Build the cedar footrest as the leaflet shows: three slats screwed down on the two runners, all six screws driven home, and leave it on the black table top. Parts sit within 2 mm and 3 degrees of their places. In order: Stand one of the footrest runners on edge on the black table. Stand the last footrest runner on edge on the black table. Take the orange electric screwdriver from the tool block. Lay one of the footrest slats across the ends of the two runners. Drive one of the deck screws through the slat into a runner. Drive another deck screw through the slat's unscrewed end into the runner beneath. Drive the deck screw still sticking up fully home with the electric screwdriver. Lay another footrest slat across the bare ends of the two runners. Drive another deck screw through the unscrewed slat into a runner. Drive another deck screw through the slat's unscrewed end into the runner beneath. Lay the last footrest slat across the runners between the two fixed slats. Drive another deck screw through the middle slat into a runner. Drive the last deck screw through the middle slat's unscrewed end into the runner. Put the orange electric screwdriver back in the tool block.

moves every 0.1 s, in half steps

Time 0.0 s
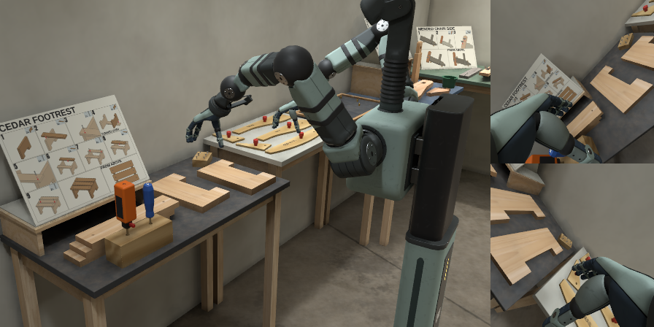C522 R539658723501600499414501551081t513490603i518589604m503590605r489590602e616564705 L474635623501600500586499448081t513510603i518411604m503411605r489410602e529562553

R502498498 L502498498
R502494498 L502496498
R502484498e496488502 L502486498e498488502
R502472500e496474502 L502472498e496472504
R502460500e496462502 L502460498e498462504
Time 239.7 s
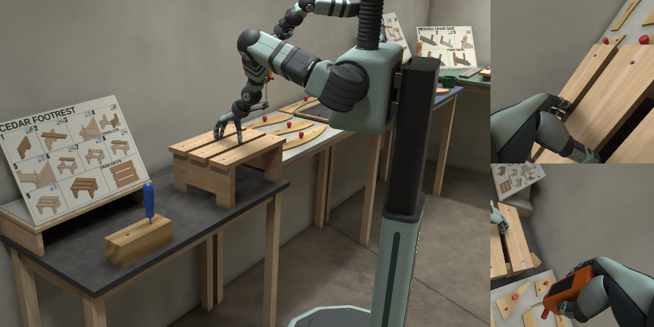C522 R519606763500600500403500522036t506515603i519562605m503564605r489567602e612553759 L488659702498600495578498437081t512507604i518415605m504409605r489414602e507566638

L502458496m500502499
L502462496m500504500
L502478496m500505500
hold
hold
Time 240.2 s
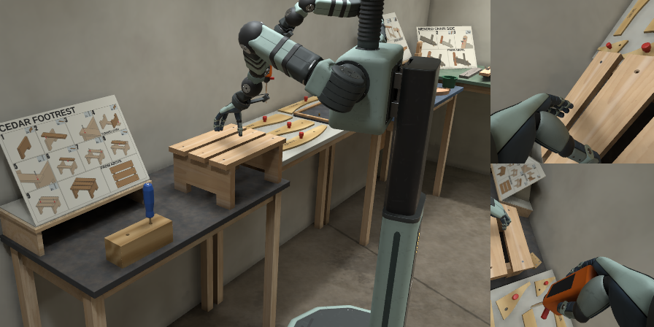C522 R519606763500600500403500522036t506515603i519562605m503564605r489567602e612553759 L488653702498600495578498437080t512507604i518415605m504414605r489414602e507561636

hold
R482506493 L495498478
R460518493 L486498453502498500500
R434532490500500500500 L475498427
R414542487498498502500 L467498407502496500500
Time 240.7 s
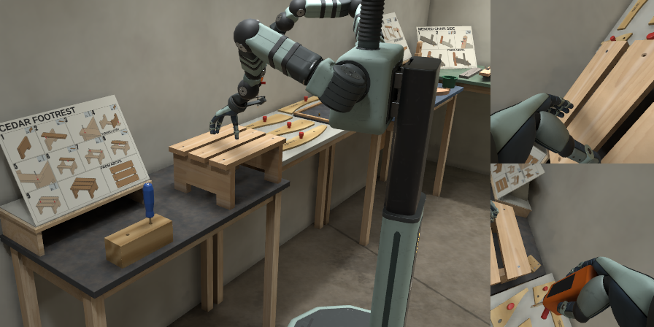C522 R509612762500600499402500522036t506515603i519562605m503564605r489567602e603551758 L484653691498600495579499438080t512507604i518415605m504414605r489414602e504558629

R406548487 L464496399e467488415
R408546489 L466496399502498498500
R410546489500500504500 L470496399502496498500
R410546489498500504500 L469496401
R410546491 L469496401500498500500
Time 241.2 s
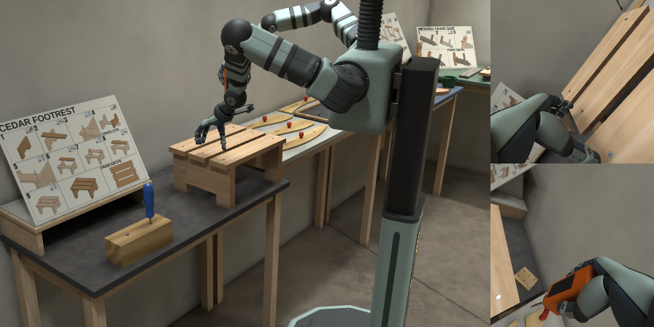C522 R483627760499600497402499521036t506515603i519562605m503564605r489567602e577554754 L475652664499600497580499441080t512507604i518415605m504414605r489414602e497555604

R408548491500498502500 L466496399500496500500
R416552489500498502500 L466498399502496500500e500510396
R430560490 L466498399e508514390
R454572492500500504500 L468498397502498498500e518516397
R478580495498500504500 L470496399502496498500e525514403
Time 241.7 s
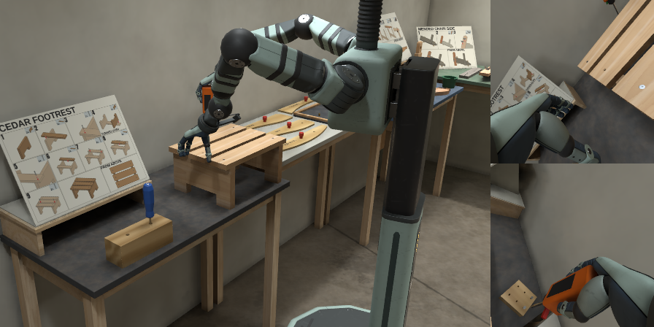C522 R464645757498600496402499520036t506515603i519562605m503564605r489567602e556568745 L464652636500600499582500443080t512507604i518415605m504414605r489414602e499556574

R496566498 L471494403500496500500e529518409
R502546500500500502500 L469496405500496500500
R502522500 L467496403
L469496405502498500500
L477498427
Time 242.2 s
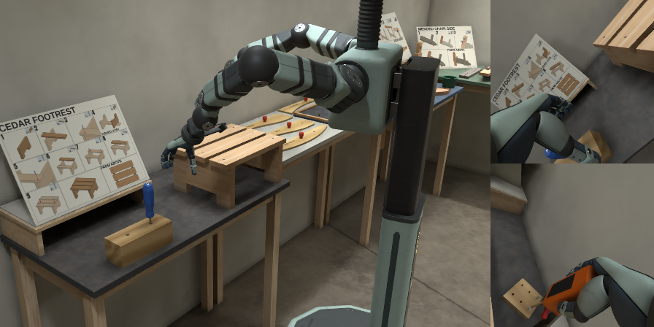C522 R463654757497600496402498519036t506515603i519562605m503564605r489567602e553575745 L456652611500600501584500445080t512507604i518415605m504414605r489414602e510562550

L488498454500498500500
L495498478
hold
hold
hold
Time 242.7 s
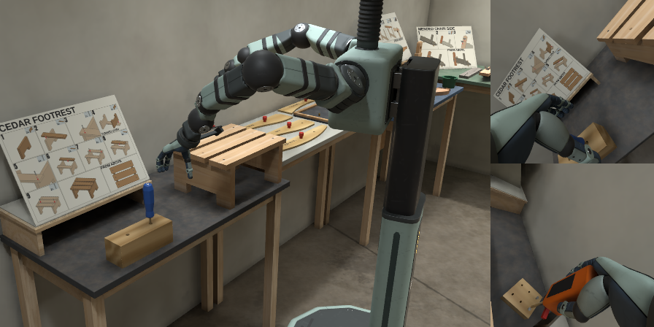C522 R463654757497600496402498519036t506515603i519562605m503564605r489567602e553576744 L454652607500600500584500446080t512507604i518415605m504414605r489414602e512564547

hold
hold
R506496500 L504496500
R506494502 L504496502
hold
R504496500 L504498500
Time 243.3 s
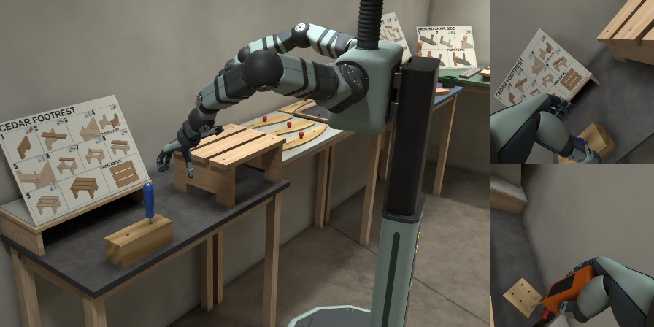C522 R463654757497600496402498520036t506515603i519562605m503564605r489567602e553575745 L454651607500600500584500446080t512507604i518415605m504414605r489414602e512564547

hold
hold
R504500500
R506504500
R506506500
R504508500
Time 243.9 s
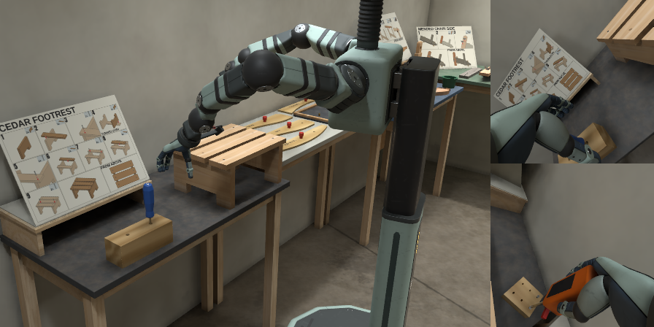C522 R464656758497600496402498520036t506515603i519562605m503564605r489567602e553576745 L454651607500600500584500446080t512507604i518415605m504414605r489414602e512564547

R504508500
R504510500
R504510500
hold
hold
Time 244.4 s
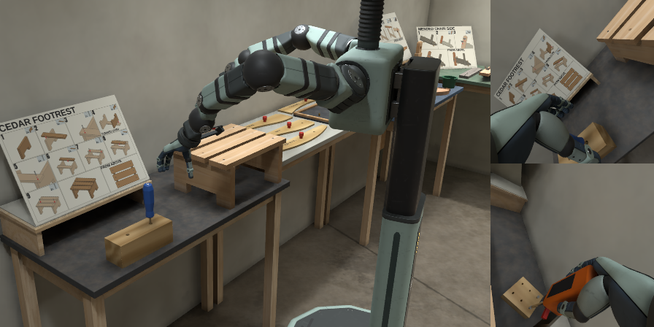C522 R463656758496600496402497520036t506515603i519562605m503564605r489567602e553577745 L455651607500600500584500446080t512507604i518415605m504414605r489414602e512564547

hold
R506502500
R506492500
R504476500
R502458500i499479493r501495500
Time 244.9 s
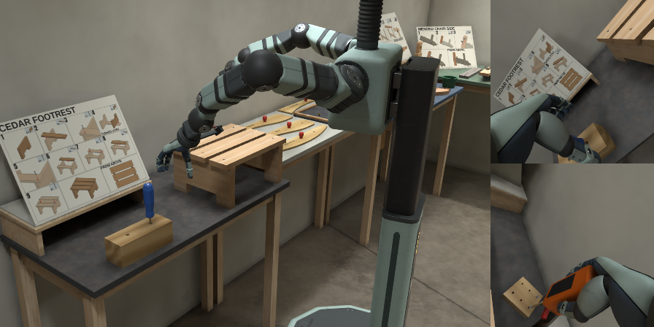C522 R463654758497600496402498519036t506515603i519562605m503564605r489567602e553576745 L454652607500600500584500446080t512507604i518415605m504414605r489414602e512564547

R504450498
R506454496e506486502
R504466498e502494500
R504478502
hold
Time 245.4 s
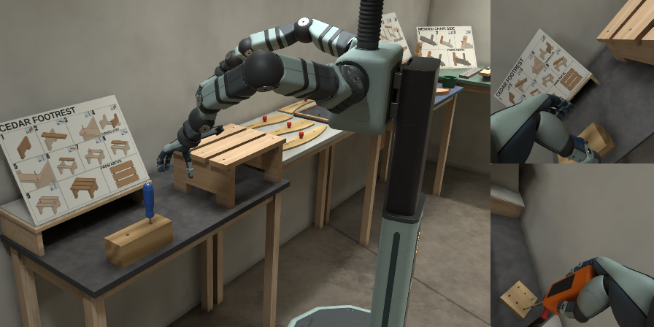C522 R464645758497600496402498520036t506515603i519562605m503564605r490567602e555571746 L454651607500600500584500446080t512507604i518415605m504414605r489414602e512564547

hold
R504496498
hold
R504492498
R504476488500496500500
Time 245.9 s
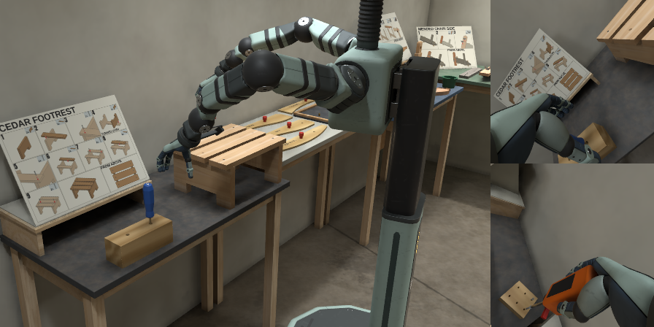C522 R464645757497600496402498519036t506515603i519562605m503564605r490567602e555570746 L454651607500600500584500446080t512507604i518415605m504414605r489414602e512564547

R505454474500494500500
R505426460500490500500
R504406448500488500500
R506402442502486500500
R506406438500486500500
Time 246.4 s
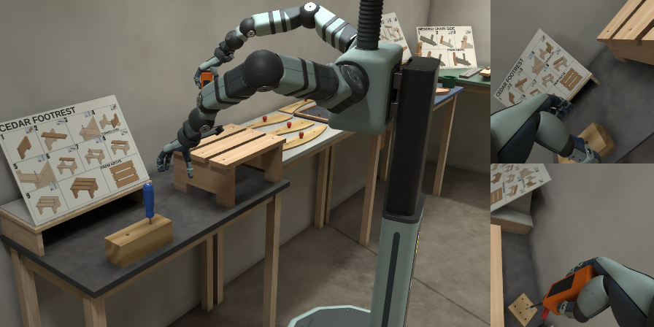C522 R464624745497600496400498509035t506515603i519562605m503564605r490567602e559558743 L454651607500600500584500446080t512507604i518415605m504414605r489414602e512564547

R506418436500486500500
R505430428500486500500
R505446420500488500500
R507458414500488500500
R507472404500486500500e489484476
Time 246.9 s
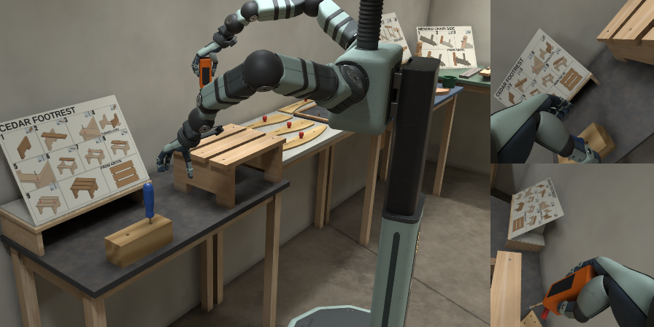C522 R465608723498600496400498496035t506515603i519562605m503564605r490567602e560547736 L454651607500600500584500446080t512507604i518415605m504414605r489414602e512564547

R506482398500486500500
R506492392500486500500
R506498390500486500500
R506504392500488500500
R508508394500488500500t507537487m501487496r500495499
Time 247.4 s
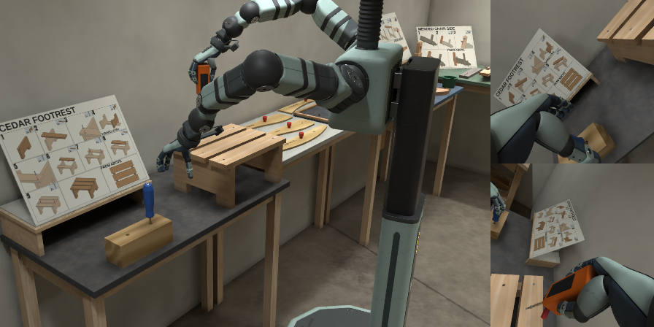C522 R465608693499600495401498484035t506515603i519562605m503564605r490567602e555543727 L454651607500600500584500446080t512507604i518415605m504414605r489414602e512564547

R508516396500486502500
R507522400500486502500
R507520424498490500500e471516465
R506512448498494500500e477516475
R503504476
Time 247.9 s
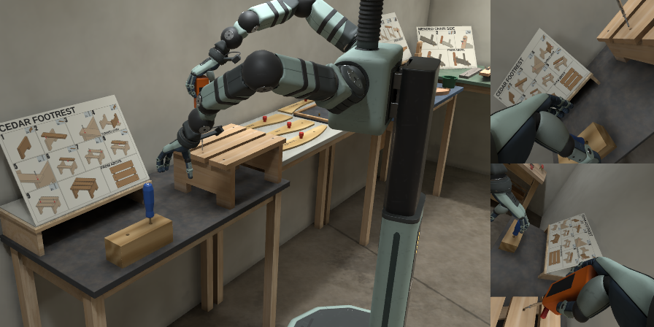C522 R466614672499600495403498474036t507515604i519562605m505564605r490567602e549545718 L454651607500600500584500446080t512507604i518415605m504414605r489414602e512564547

hold
hold
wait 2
Rt506538486i498479493
hold
R504498504
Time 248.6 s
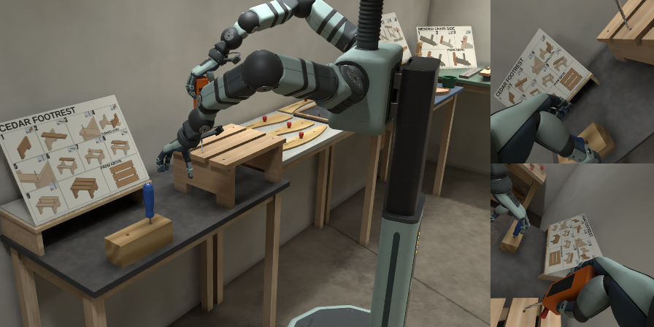C522 R466614672499600495403498475036t507515604i519562605m505564605r490567602e548545717 L454651607500600500584500446080t512507604i518415605m504414605r489414602e512564547

hold
hold
hold
R504500502
R506504502
R506508504
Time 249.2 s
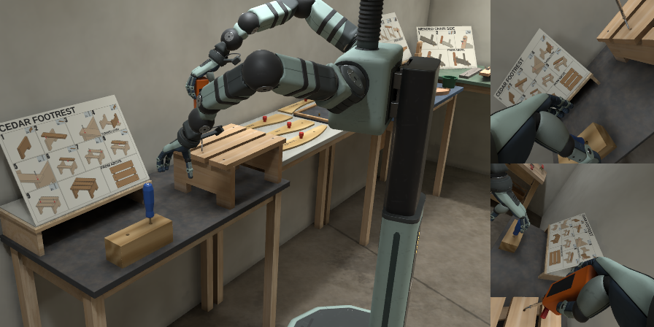C522 R466615672499600495403498475036t507515604i518562605m505564605r490567602e548546718 L454651607500600500584500446080t512507604i518415605m504414605r489414602e512564547

R506512506
R506516504
R504518502
R504516500
R504514500
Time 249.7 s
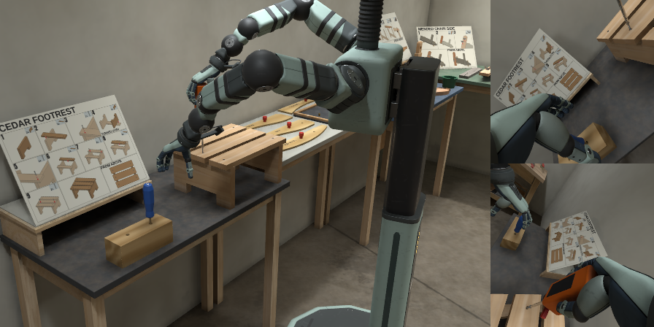C522 R467620673499600494403498475036t507515604i518562605m505564605r490567602e547548719 L454651607500600500584500446080t512507604i518415605m504414605r489414602e512564547

R504510502
R506508502
R506512504
R504514504
R504516504
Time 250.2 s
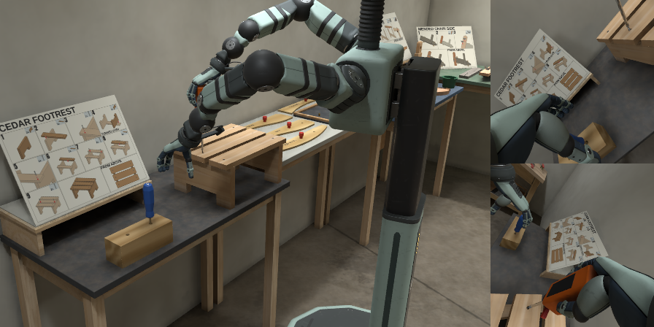C522 R467621673498600494403497474036t507515603i519562605m505564605r490567602e547549719 L455651607500600500584500446080t512507604i518415605m504414605r489414602e512564547

R504516504502500498500t505539486i499478493
R504518504
hold
R506520504
hold
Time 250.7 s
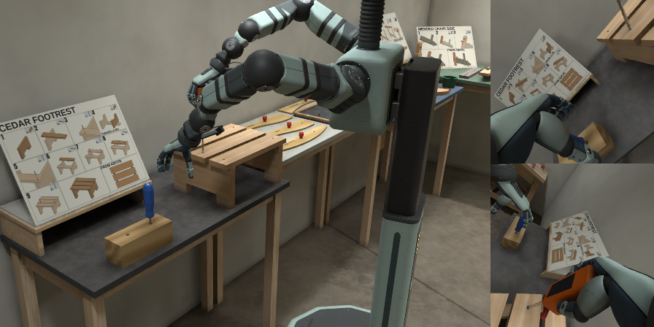C522 R467621673498600495403497474035t506515603i520561605m505564605r490567602e547549719 L455651607500600500584500446080t512507604i518415605m504414605r489414602e512564547

R504520504
R504520504
R504522506
R504522506
hold
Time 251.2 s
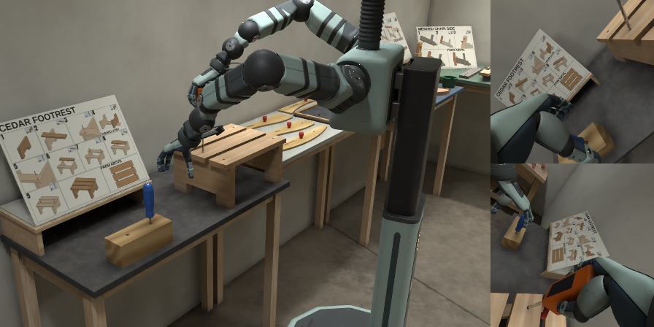C522 R467622673498600495404497474035t506515603i520561605m505564605r490567602e547549719 L455651607500600500584500446080t512507604i518415605m504414605r489414602e512564547

hold
hold
hold
hold
R504520504
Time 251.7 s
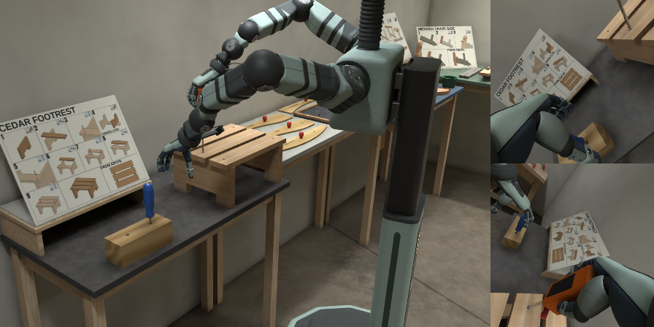C522 R467622673498600495404497474035t506515603i520561605m505564605r490567602e546549719 L455651607500600500584500446080t512507604i518415605m504414605r489414602e512564547

R504522506
Rt507539486i498479493m499487496
R502522506
hold
R504522506
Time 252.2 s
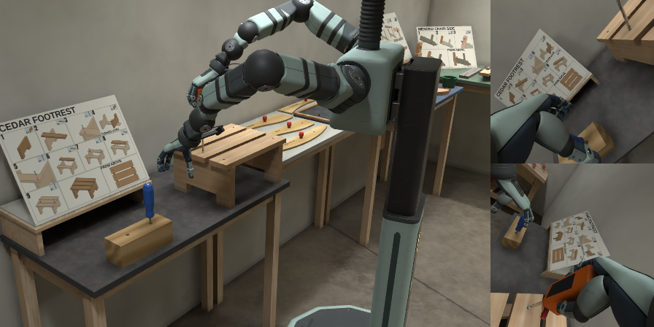C522 R467622673498600495404497474035t506514603i520561605m504564605r490567602e546549719 L455651607500600500584500446080t512507604i518415605m504414605r489414602e512564547

R504524506
hold
R504524506t510540485m499488497r500494499
hold
R504524506
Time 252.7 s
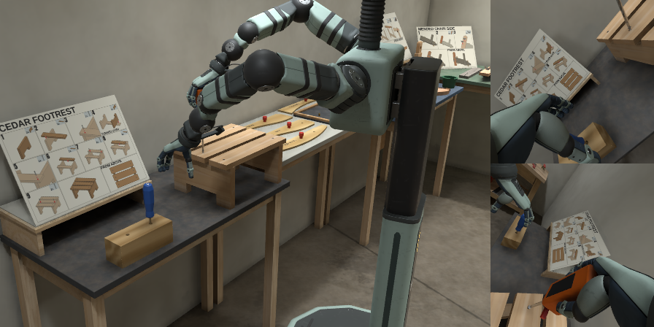C522 R467623673498600495404497474036t507514604i520561605m504564605r490567602e546550719 L455651607500600500584500446080t512507604i518415605m504414605r489414602e512564547

R504526504
hold
R504526506
hold
R504526506
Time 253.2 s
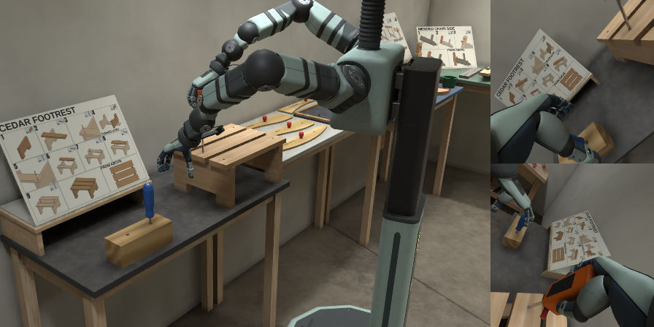C522 R467623673498600495404497473036t507514604i520561605m504564605r490567602e546550719 L455651607500600500584500446080t512507604i518415605m504414605r489414602e512564547

R504526506
R504526506
R504526506
R504526506
R504528506
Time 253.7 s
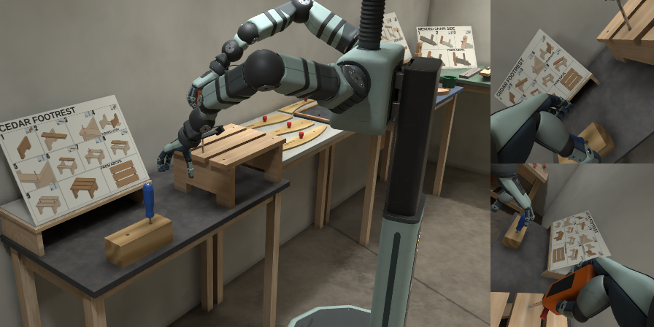C522 R467624673498600495404497473036t507514604i520561605m504564605r490567602e546550719 L455651607500600500584500446080t512507604i518415605m504414605r489414602e512564547

hold
hold
R504528506
hold
R504528506
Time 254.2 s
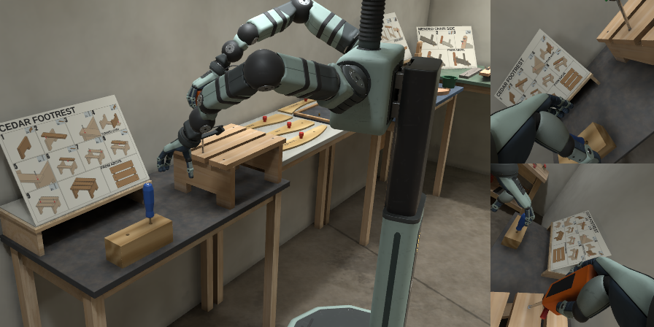C522 R467624673498600495404497473036t507514604i520561605m504564605r490567602e546550719 L455651607500600500584500446080t512507604i518415605m504414605r489414602e512564547

hold
hold
R504528506
hold
R504528506
